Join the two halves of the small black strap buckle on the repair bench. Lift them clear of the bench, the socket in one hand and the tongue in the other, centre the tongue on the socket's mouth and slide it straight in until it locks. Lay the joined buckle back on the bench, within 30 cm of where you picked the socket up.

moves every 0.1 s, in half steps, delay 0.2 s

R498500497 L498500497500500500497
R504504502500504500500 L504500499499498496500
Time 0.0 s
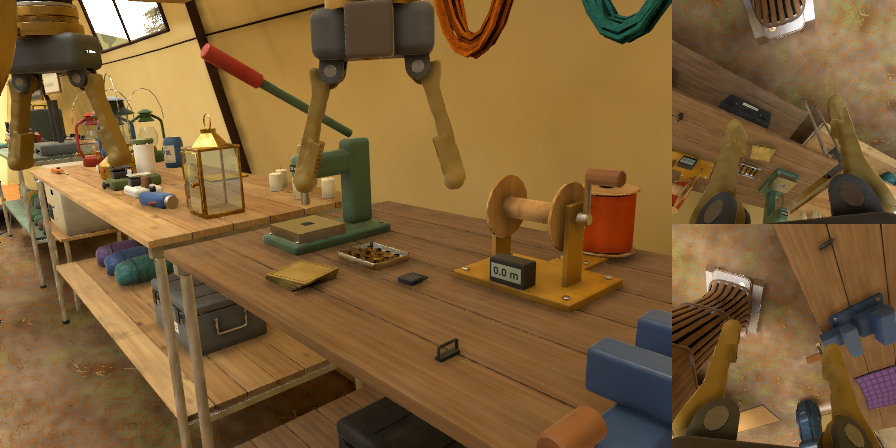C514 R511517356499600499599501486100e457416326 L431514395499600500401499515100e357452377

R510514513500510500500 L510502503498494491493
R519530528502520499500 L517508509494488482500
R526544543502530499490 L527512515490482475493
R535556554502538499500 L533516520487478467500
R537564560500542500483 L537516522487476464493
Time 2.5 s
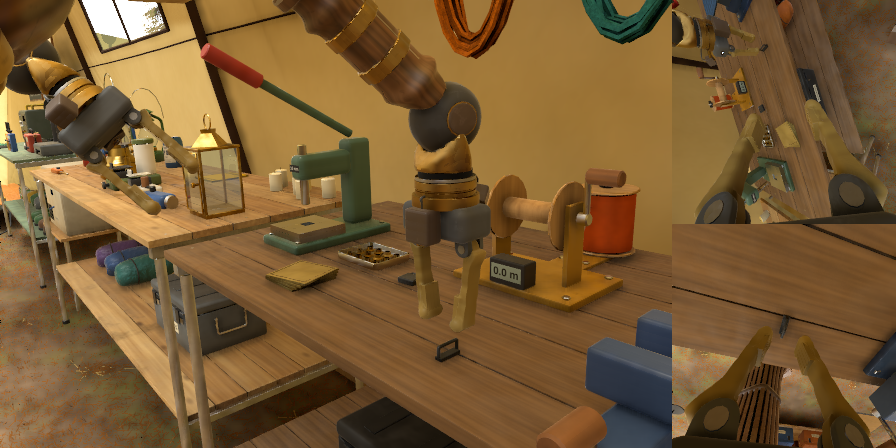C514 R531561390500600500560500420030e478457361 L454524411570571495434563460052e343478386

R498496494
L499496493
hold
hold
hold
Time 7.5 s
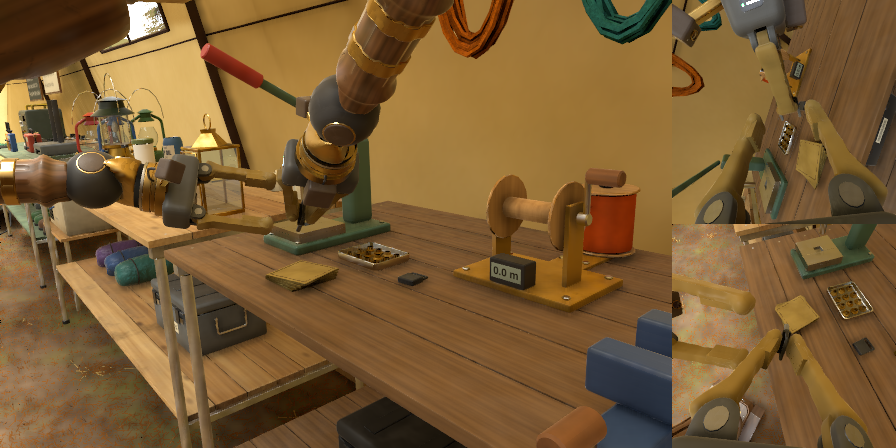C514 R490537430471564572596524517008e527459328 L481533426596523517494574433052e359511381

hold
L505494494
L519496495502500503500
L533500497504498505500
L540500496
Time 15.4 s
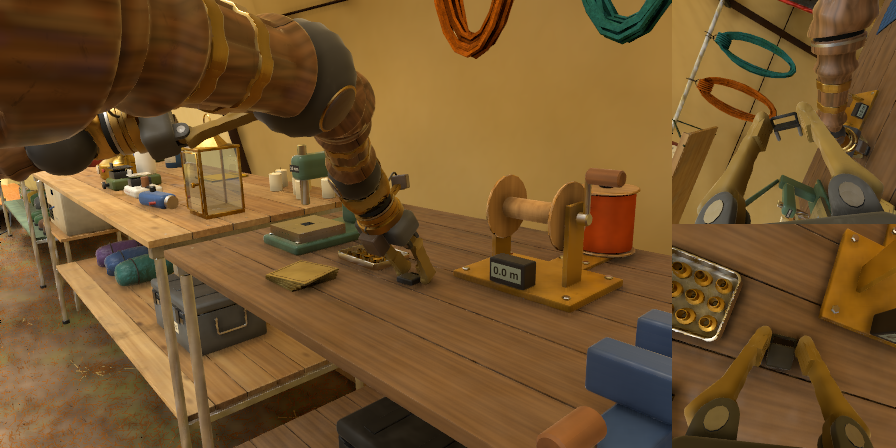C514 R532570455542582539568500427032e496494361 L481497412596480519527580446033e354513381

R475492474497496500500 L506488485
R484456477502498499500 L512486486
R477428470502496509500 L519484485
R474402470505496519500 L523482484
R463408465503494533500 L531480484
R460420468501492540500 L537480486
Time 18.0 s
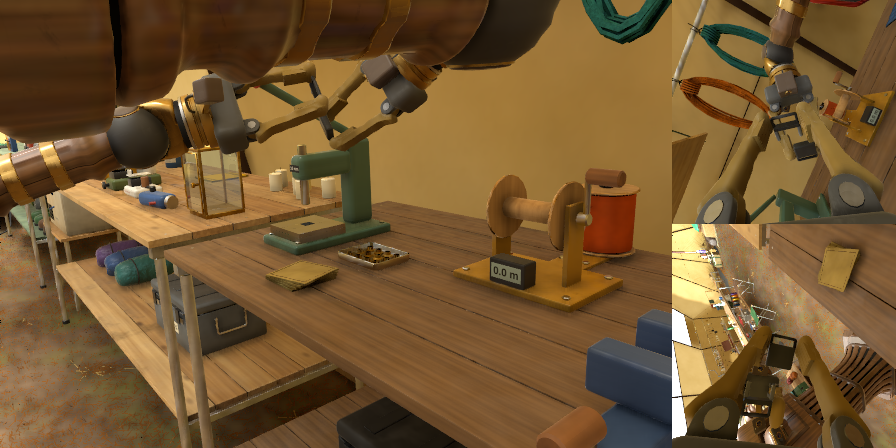C514 R500509434422553534530579446032e527484337 L499497418596481519527580447033e380520370

R494494492500500503500
R495498491
hold
hold
hold
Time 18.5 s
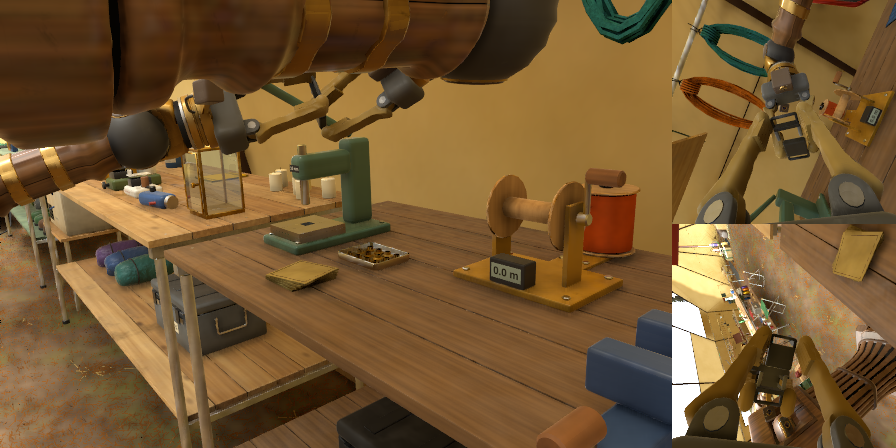C514 R499507433419549533527580446032e527485337 L499497418596481519527580447033e380520370

hold
hold
R495500494 L493494498
hold
hold
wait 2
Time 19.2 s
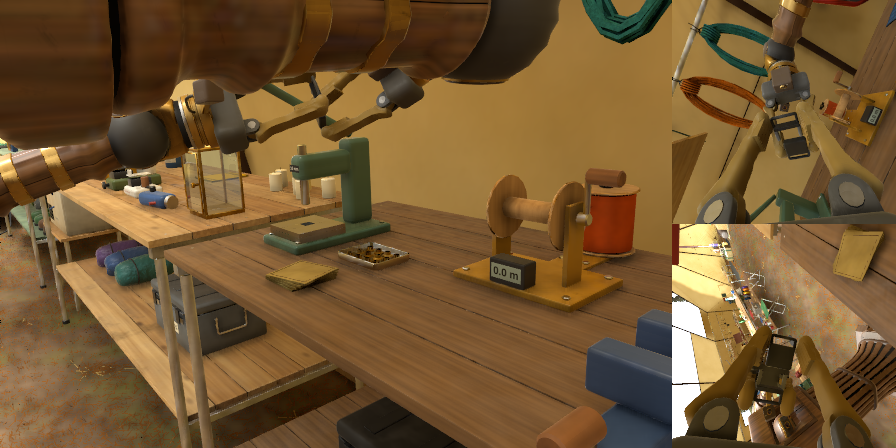C514 R499507433419549533527580446032e527485337 L499497419596481519527580447033e380520370

hold
Le512488499
Le510484503
Le505480506
L495494496
L496498498501502502500
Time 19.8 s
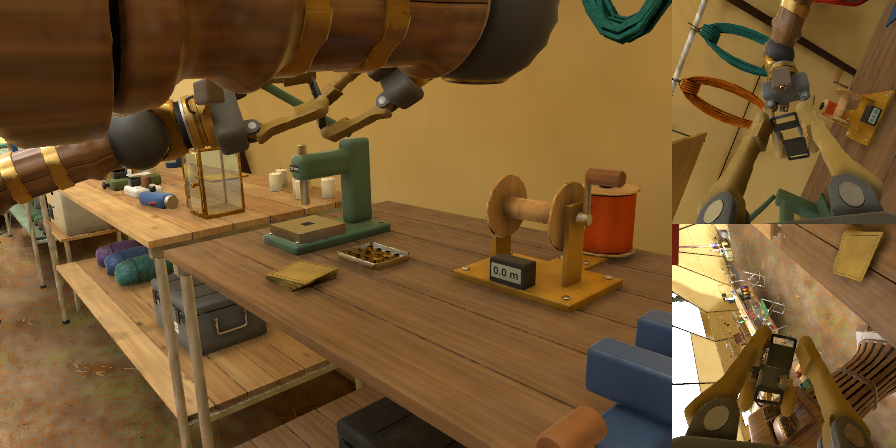C514 R499507433419549533527580446032e527485337 L499497418596481519527580447033e379519371

L498506501501504502500
L496510508
L494514515501502502500
R497496490 L491514517e533488487
R497494487 L492512516e533480490
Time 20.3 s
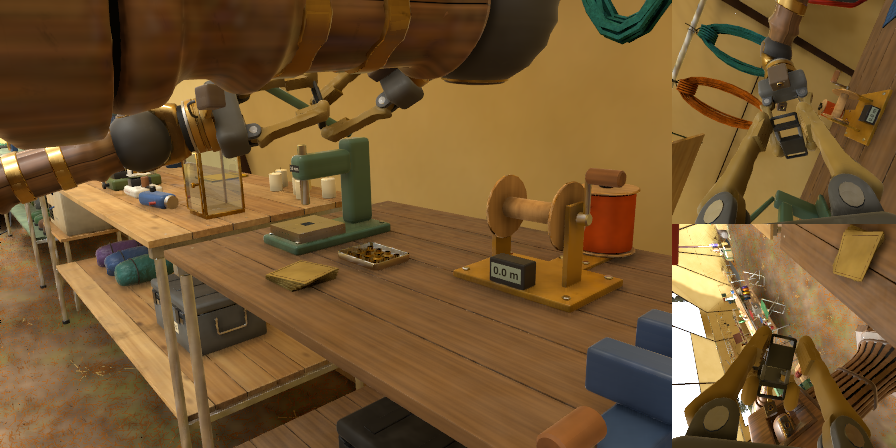C514 R499507433419549533527580446032e527485337 L499499421597481517525581447033e381519370

R498492484 L492508516e530476489
R498492484e476512531 L491508515
hold
hold
R490494487 L488500507
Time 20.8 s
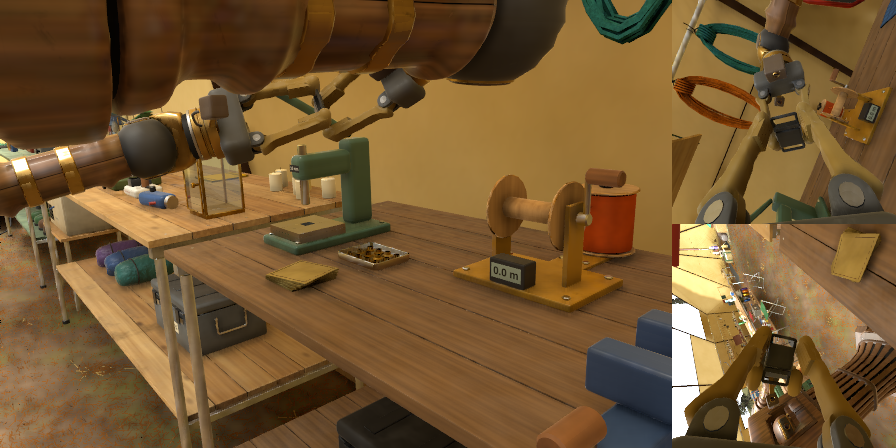C514 R499507433420550534527580446032e527486336 L500501423597480515525581447033e383518369

R490494490 L490496500
R492496493 L489492496
R494496495 L491490492
hold
hold
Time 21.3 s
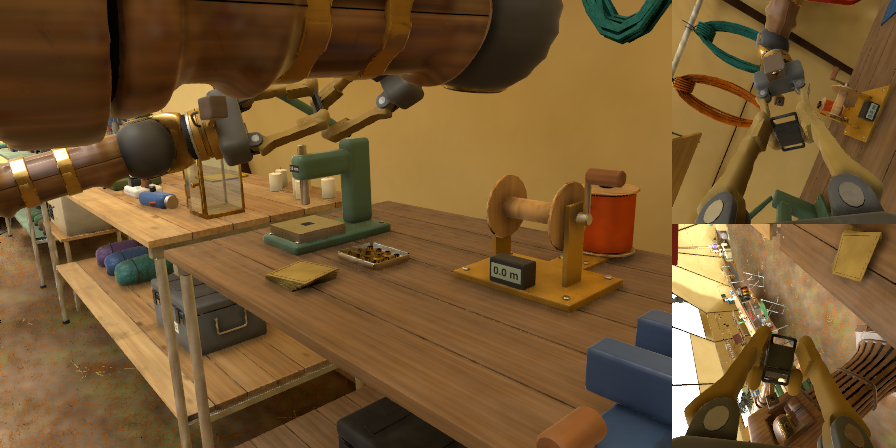C514 R499507433420549533527580446032e527486337 L499501423597481517525581447033e382518370

hold
L494492492500500500521
hold
L494494492
hold
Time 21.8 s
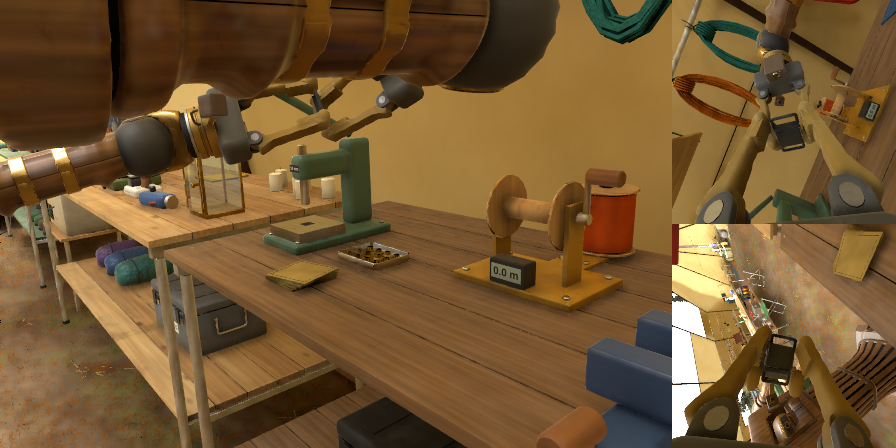C514 R499507433419549533527580446032e526486337 L499501422597481517525581447053e382518370

hold
L484494495
L468498492
L443498489
L419498484
R498506491501500494500 L402492482
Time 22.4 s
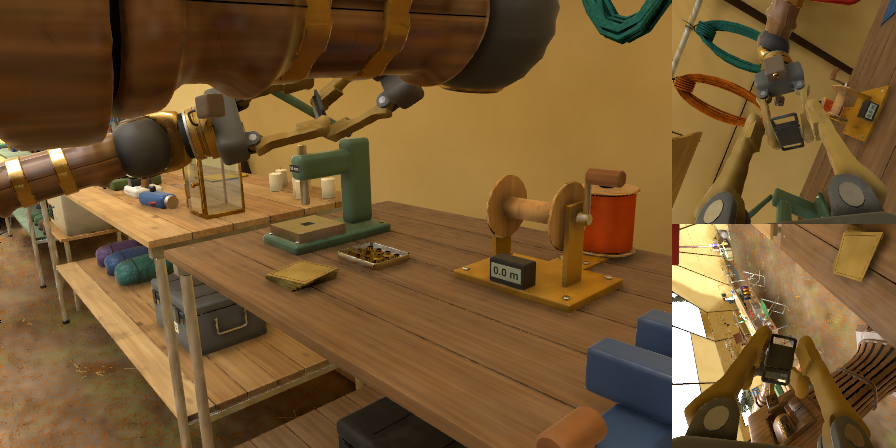C514 R499507433419549533527580446032e526486337 L497501422597481517525581446054e377520372

R500516490503500488500 L397486482
R505534486506500478500 L408484480
R509548485507500467500 L428482483
R512560483508500458500 L455486487
R515566483509500453500 L475490491
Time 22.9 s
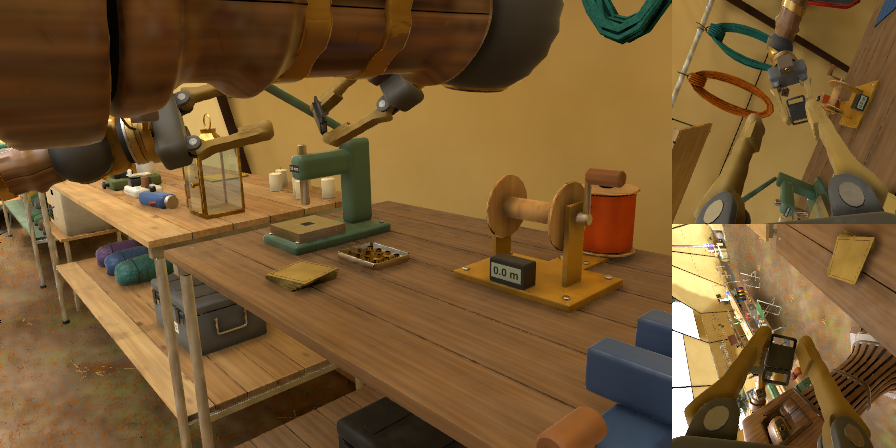C514 R499511432423555534533579448032e528486335 L478501419597482518525581446054e354521378

R516568485510498451500
R516568485510498451500
R516566485510498451500 L499494496
R516566485510500451500
R516564485510500451500
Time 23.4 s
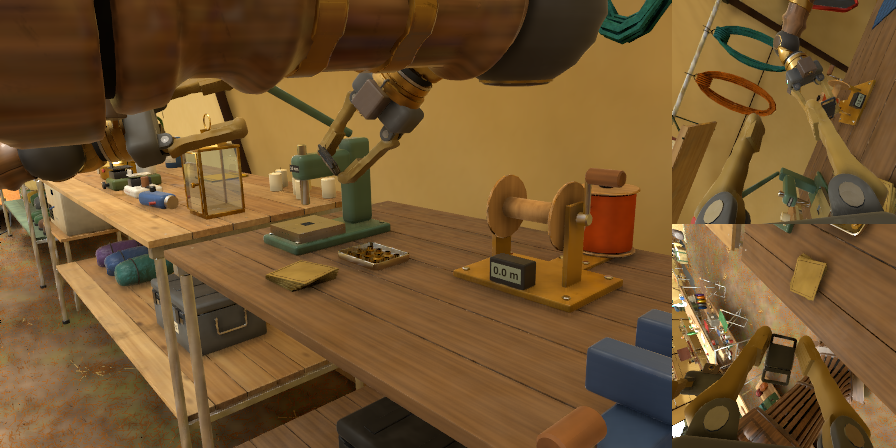C514 R503525430445575538558566453032e532486329 L474500418597482517525581446054e351521378

R516564485510498451500
R515562486510498451500
R515562486509498450500
R516562485509500450500
R518564484509500450500
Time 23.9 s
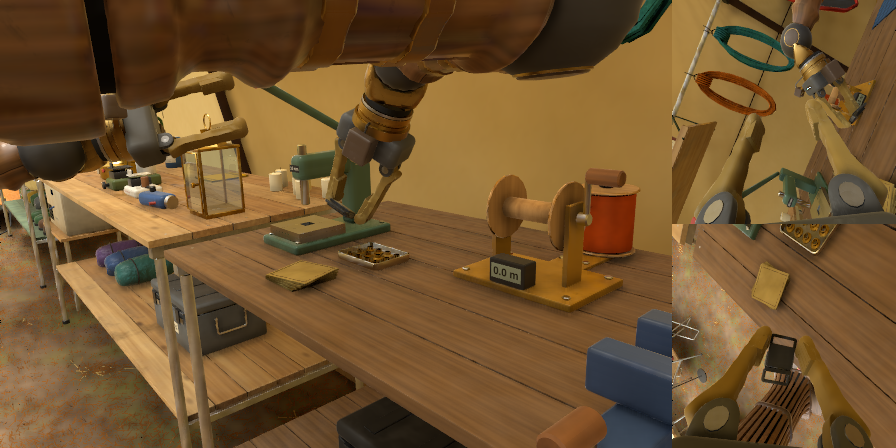C514 R506538429471585543577548458032e534485326 L474500419597482517525581446054e351521378

R518564484510498451500
R516564485510498451500
R516564485510498451500
R515564486510498451500
R513566487508498461500
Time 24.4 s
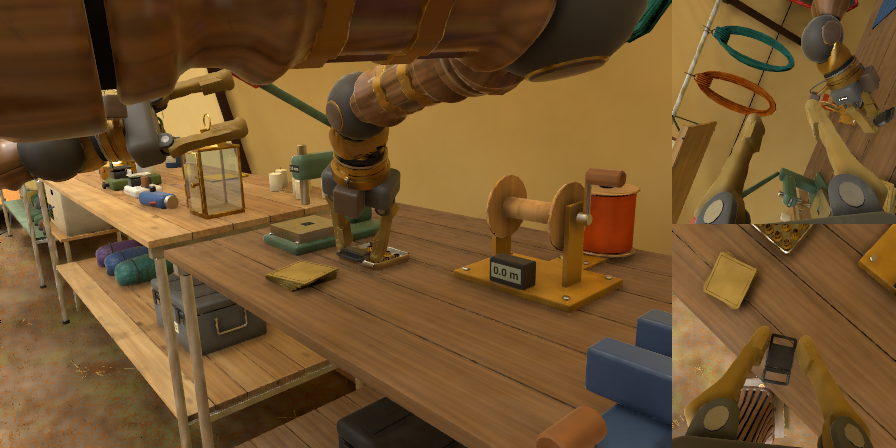C514 R510553426505587550590518461032e533486327 L474500419597482517525581446054e351521378

R508568491506500475500
R505562494503500488500
R501552494e477538533
R501534494
hold
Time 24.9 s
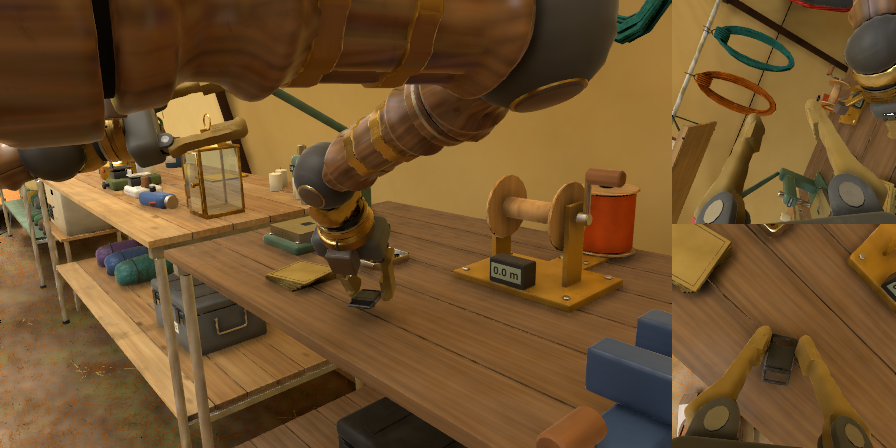C514 R512566425522581554592500462032e531490330 L474500419597482517525581446054e351521378

hold
hold
R499502496
R499502496500500500523
hold
R498504497
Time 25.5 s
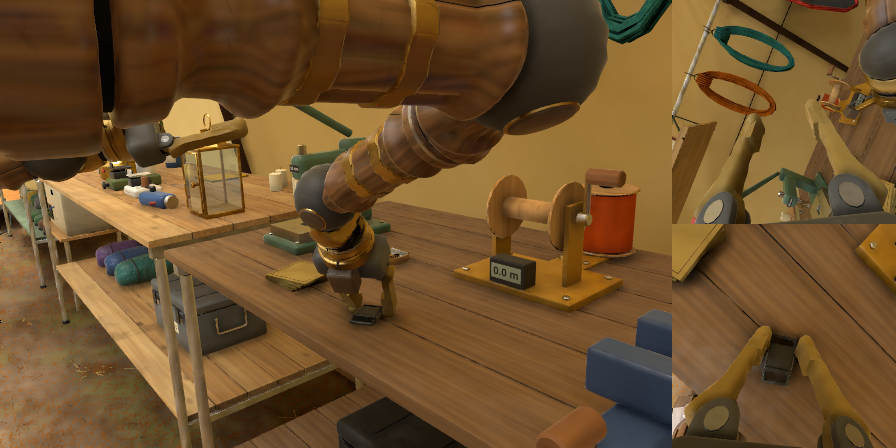C514 R512570425523581554592499462032e531493330 L474500419597482517525581446054e351521379

hold
R493502498
R492486493
R489468486
R487438470
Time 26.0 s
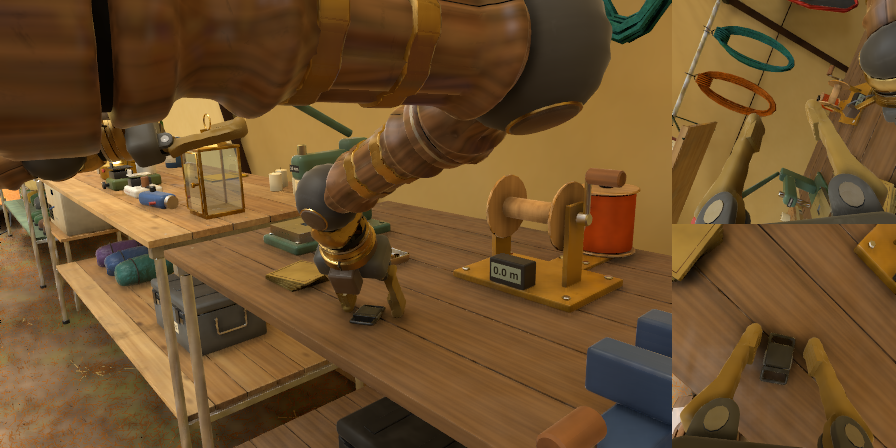C514 R513570424523581554592500462055e531492330 L474500418597482517525581446054e351521379

R483420449
R477412434
R475416428
R478432436
R483450449
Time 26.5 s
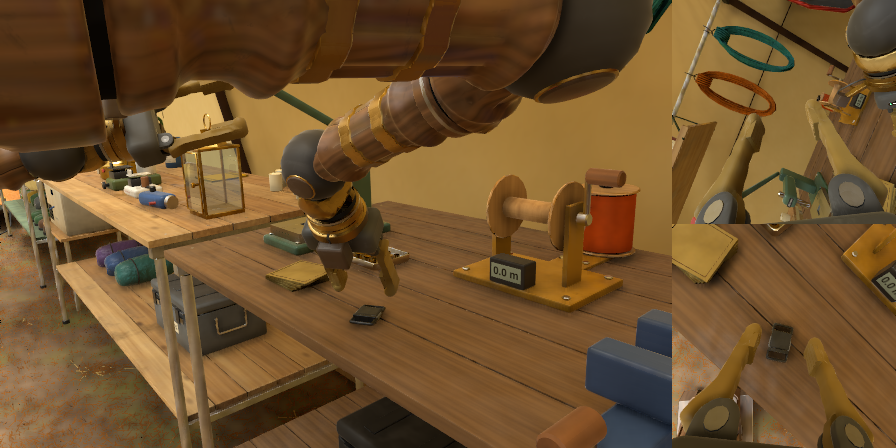C514 R510559418523581554592500462055e535487324 L474500419597481517525581446054e351521379

R489470470
R495484484
hold
hold
hold
